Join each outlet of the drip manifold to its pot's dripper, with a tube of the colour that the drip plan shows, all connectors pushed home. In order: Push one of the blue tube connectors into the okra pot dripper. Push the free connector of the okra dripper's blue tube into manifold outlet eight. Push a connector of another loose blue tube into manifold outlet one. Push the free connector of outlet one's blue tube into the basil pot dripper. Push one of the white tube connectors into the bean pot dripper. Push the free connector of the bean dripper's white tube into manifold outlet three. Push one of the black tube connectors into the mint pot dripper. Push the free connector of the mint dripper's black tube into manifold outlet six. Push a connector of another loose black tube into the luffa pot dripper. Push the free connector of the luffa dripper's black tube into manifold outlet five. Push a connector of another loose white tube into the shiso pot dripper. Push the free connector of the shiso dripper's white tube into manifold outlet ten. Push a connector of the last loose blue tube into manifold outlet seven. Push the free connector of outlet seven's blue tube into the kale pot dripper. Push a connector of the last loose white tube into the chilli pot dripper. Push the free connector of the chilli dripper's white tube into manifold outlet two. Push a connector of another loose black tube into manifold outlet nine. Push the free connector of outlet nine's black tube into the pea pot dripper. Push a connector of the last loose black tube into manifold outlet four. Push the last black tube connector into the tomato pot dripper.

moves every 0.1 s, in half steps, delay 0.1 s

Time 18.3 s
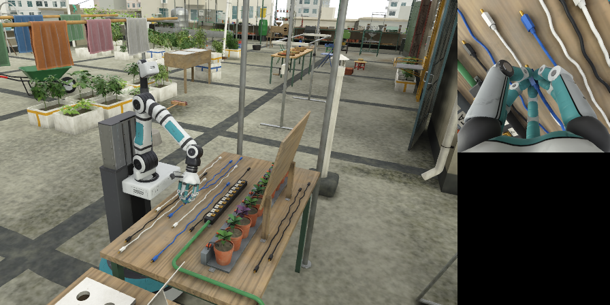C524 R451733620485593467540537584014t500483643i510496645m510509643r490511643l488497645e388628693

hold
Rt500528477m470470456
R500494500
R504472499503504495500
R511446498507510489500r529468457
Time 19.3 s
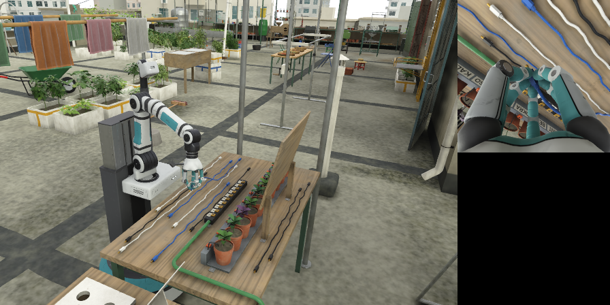C524 R463710620507598483570508571014t500483643i510497645m510509643r490511643l488497645e384628696

R573448496519536461500
R579458497519536461500t500527478m468471455r530468456
R583470496519536461500
R585482494519536461500
R587492495519536459500
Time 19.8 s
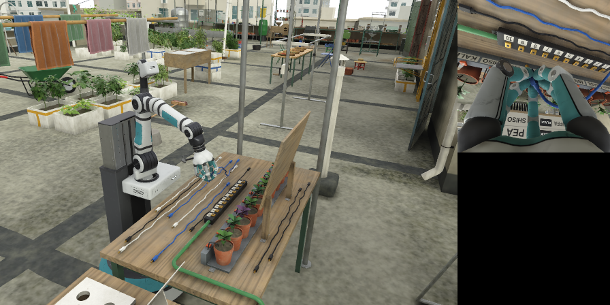C524 R483700620534594492585473545014t500483643i510496645m510509643r490511643l488496645e387628693

R589504497519536459500
R587514497519538461500
R585526496517538461500m467471454l544512450
R582536498517536461500
R579550497517534461500t500527479r531468455
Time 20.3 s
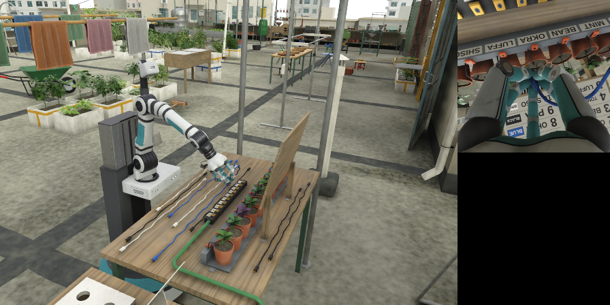C524 R508703619562578490578438507014t500483643i510496645m510509643r490511643l488496645e393629688

R571560495516530467500
R555564494509518479500
R540558497502506492500
R519536498
R504512501m466472453r531469455l545512449
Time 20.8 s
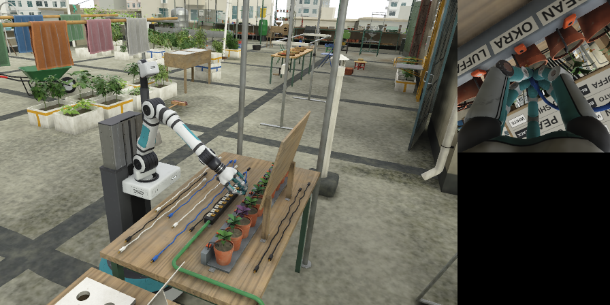C524 R525718617574566485564424488014t500483644i510496645m510509643r490512643l488496645e405632681

hold
Rt500530475m473467456r527466458l544514450
hold
hold
hold
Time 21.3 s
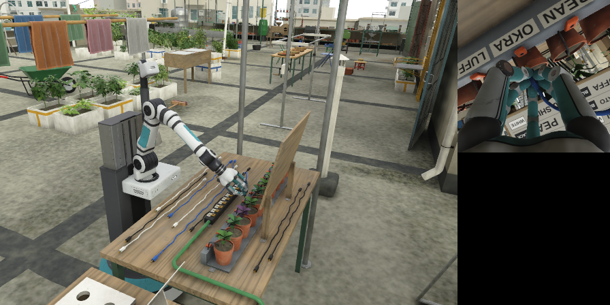C524 R525718617574565485564424489014t500483643i510496645m510508643r489511643l488497645e405632681

hold
hold
hold
hold
hold
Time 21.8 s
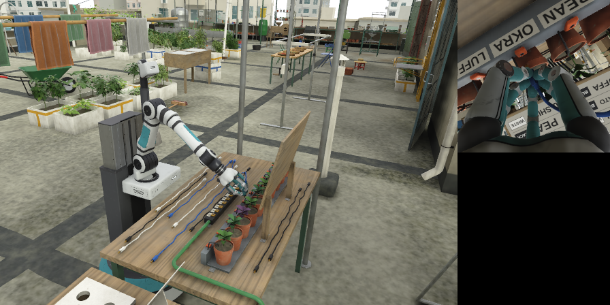C524 R525718617574565485564424489014t500483643i510496645m510508643r489511643l488497645e405632681

hold
hold
R498508502
R497520503
R497522503502500500500
